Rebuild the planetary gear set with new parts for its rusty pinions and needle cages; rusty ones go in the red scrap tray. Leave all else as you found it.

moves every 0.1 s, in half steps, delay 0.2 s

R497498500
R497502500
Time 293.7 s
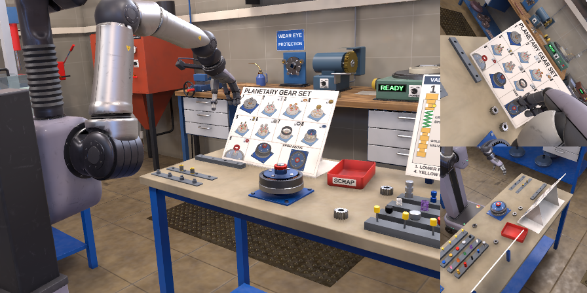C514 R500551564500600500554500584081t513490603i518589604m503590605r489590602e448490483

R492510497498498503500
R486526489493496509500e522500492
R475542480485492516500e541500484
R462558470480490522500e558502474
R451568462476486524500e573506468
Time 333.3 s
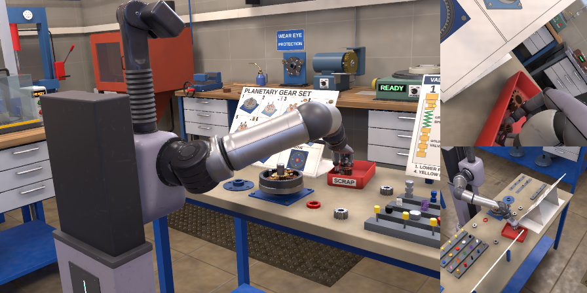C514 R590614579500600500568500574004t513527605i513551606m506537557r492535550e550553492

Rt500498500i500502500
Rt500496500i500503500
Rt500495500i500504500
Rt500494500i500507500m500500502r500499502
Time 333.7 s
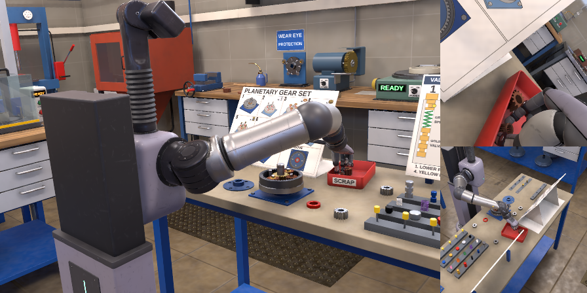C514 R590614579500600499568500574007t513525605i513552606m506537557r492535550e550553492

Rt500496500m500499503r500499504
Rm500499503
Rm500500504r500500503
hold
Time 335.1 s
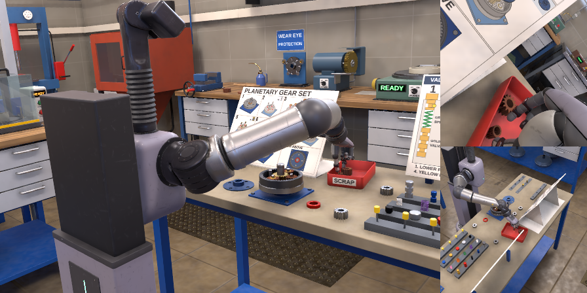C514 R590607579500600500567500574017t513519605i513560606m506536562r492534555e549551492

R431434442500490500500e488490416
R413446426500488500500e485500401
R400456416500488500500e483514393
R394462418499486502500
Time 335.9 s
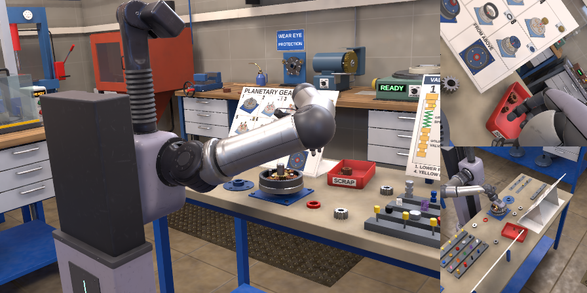C514 R565588560500600501558499581017t513519605i513560606m506536562r492534555e545550466

R381498570499488502500
R380500576500488500500e493444580
R381504577500488500500
R381508577502488501500
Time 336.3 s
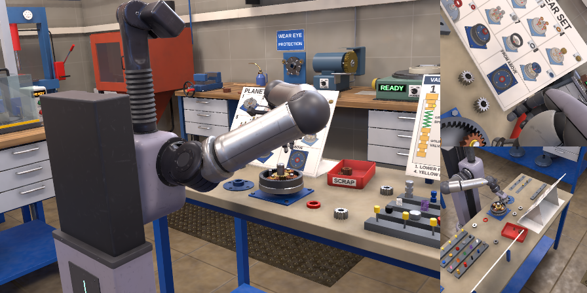C514 R545587567501600499552500585017t513519605i513560606m506536562r492534555e543543471

R381512577501486503500
R381514577501484503500e472458603
R382518575500484500500e467466607
R382518575500486500500e462474609
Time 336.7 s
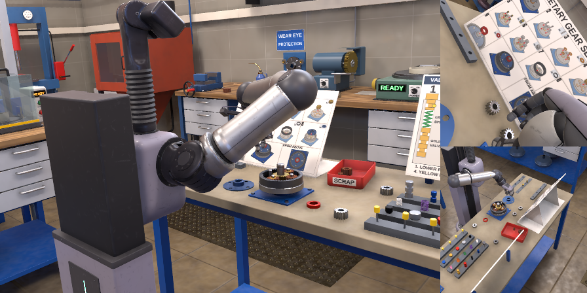C514 R525588580500600499546500589017t513519605i513560606m506536562r492534555e540534487

R381518577500486500500e455478610
R381518577502486501500e448484609
R380520576502486501500e442492607
R382520575502486501500e437498605
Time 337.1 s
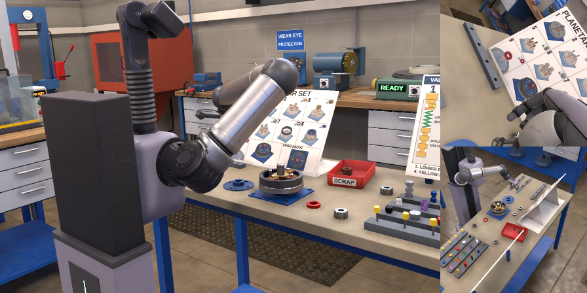C514 R505591593501600499538501593017t513519605i513560606m506536562r492534555e533528505

R382520575502486501500e432506602
R383520573502486501500e430514596
R393532567500486500500
R408542557500486500500
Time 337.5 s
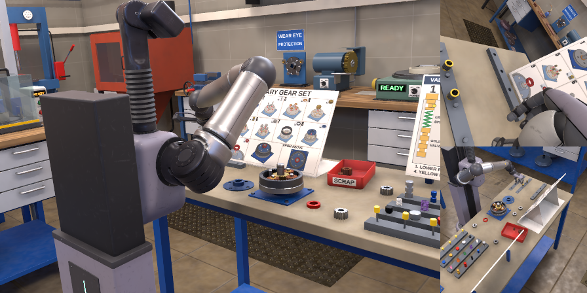C514 R485595606500600499530501595017t513519605i513560606m506536562r492534555e523528524

R438550539502488501500
R466550520502492501500
R486536509
hold
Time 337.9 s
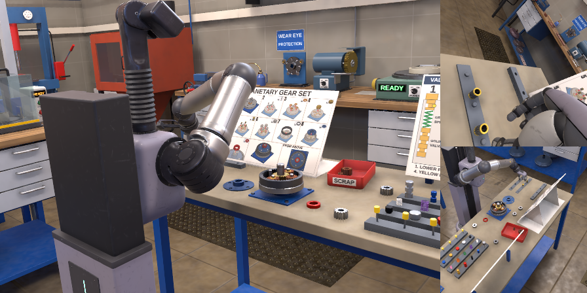C514 R470602615500600499523501597017t513519605i513560606m506536562r492534555e512531537

hold
hold
hold
hold
hold
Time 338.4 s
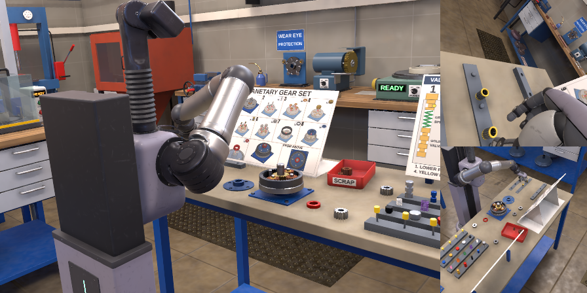C514 R469605616500600500522500598017t513519605i513560606m506536562r492534555e510533539

R501498498
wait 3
R500510500
R501520503e502512508
R501532503e502516513
R499534502e500516513
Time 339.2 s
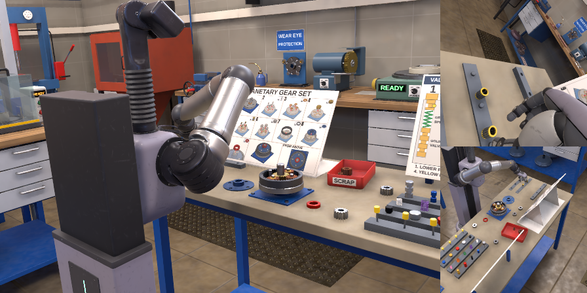C514 R470605615500600500522500598017t513519605i513560606m506536562r492534555e511533539

R498534499
R498530499
hold
R500508500
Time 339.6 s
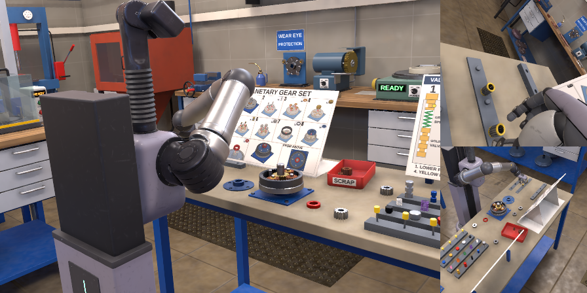C514 R470611616500600499522501598017t513519605i513560606m506536562r492534555e511536541

hold
hold
hold
Rt500506500i500492500
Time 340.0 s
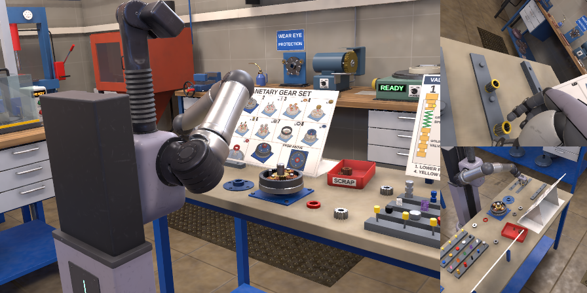C514 R470614616500600500522500598017t513519605i513560606m506536562r492534555e510536542

hold
Rt500506499i500492499
Rt500505499i501492499
Rt500505500i501493500
Rt499500500i500498499
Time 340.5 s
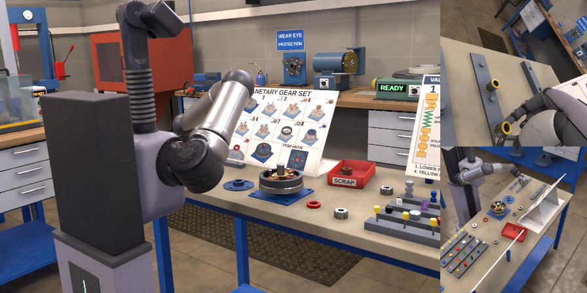C514 R470614616500600499522500598006t513525604i513552606m506536562r492534555e510536542

Rt500505498i500495497m500500499r500500499
Rt501508497i501492496m500500497r500500497
R498490499
R498472499i501494498m500500497
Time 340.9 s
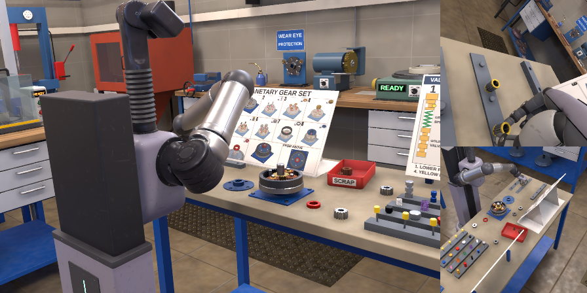C514 R470614616500600500522500598005t513526604i513549605m506536562r492534555e510536542

R500450500t500504499i500497499m500500497r500500498
R501434498i500497500r500500498
R510428490t500503499r500501498e516476470
R527428476500502500500e530474457
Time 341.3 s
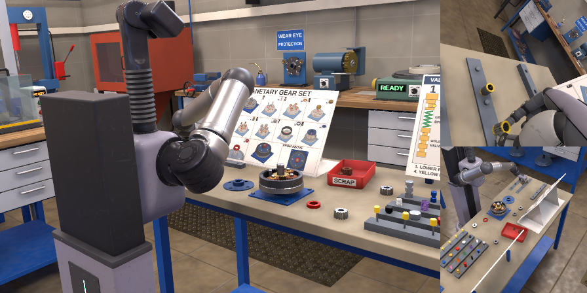C514 R470608616500600500522500598004t513526604i513549605m506537558r492534551e510535541

R549438456500508500500e542472443
R570452438500516500500e548468428
R585468423500522500500e552470417
R595476417498524499500e555476407
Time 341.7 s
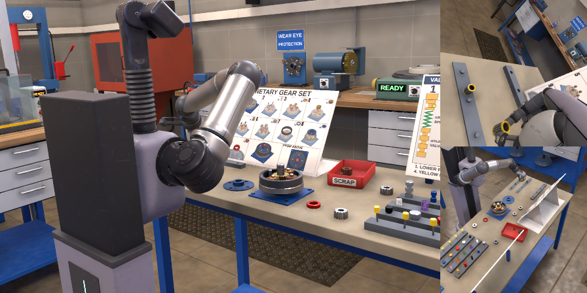C514 R475597611500600500525500597004t513526604i513549606m506536557r492535550e515530534

R599478413498524499500t501505499i501495498e556484401
R599480413498522499500t501506499i501494498m500501499e556492396
R600480411498522499500i501493498m500501498r500500499e552498391
R600480411500522500500t501507498r500501498e549506388
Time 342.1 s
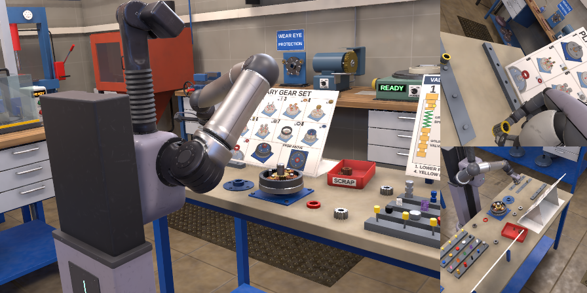C514 R492593597500600500537500593004t513526604i513549605m506536557r492535550e524526519

R600480411500522500500t501508498i501492497m500500498e544514385
R600480411498522499500t501509498m500500498r500501498e538524382
R598482412498522499500e532532386
R593484416498524499500e527538392
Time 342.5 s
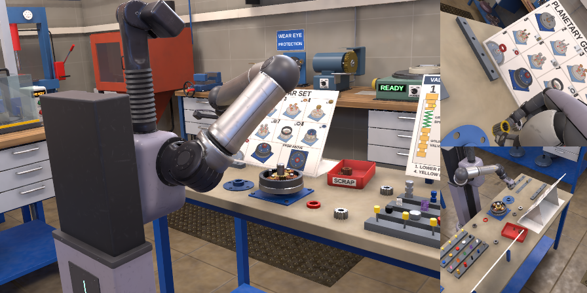C514 R509589582500600500549500587004t513527604i513548605m506537555r492536548e533526500

R588494420498524499500
R583512426498522499500
R567530443498520499500
R540544465498516499500
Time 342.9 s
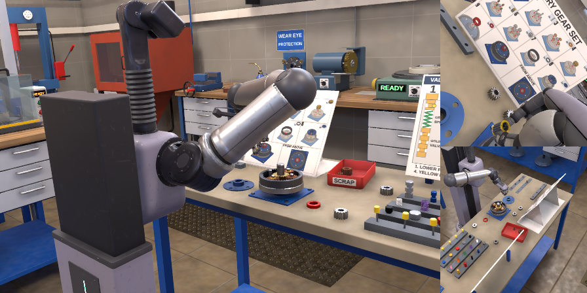C514 R526587568500600500560500580004t513527604i513549605m506537554r492536547e538533481

R517538486
R504524497t500505499i501494499
R500510500t500504499i500496499m500500501r500499501
Rm500500502r500499502
